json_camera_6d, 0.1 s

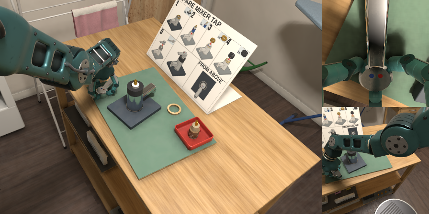R -221 -57 1045, -10 67 73, 52 66 -54, 36, tips 0 -25 152, 23 13 152, -23 13 152. Base. Camera 778, 9 -67 -73
{"arm": {"position": [-0.221, -0.057, 1.045], "rotation": [0.847, -0.332, 0.416, 0.523, 0.660, -0.539], "gripper": 0.036, "thumb": [0.000, -0.025, 0.152], "index": [0.023, 0.013, 0.152], "middle": [-0.023, 0.013, 0.152]}, "base": [0.000, 0.000, 0.000]}

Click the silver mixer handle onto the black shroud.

{"arm": {"position": [-0.220, -0.063, 1.040], "rotation": [0.851, -0.326, 0.411, 0.516, 0.663, -0.542], "gripper": 0.020, "thumb": [0.000, -0.002, 0.141], "index": [-0.006, -0.003, 0.135], "middle": [0.006, -0.003, 0.135]}, "base": [0.000, 0.000, 0.000]}
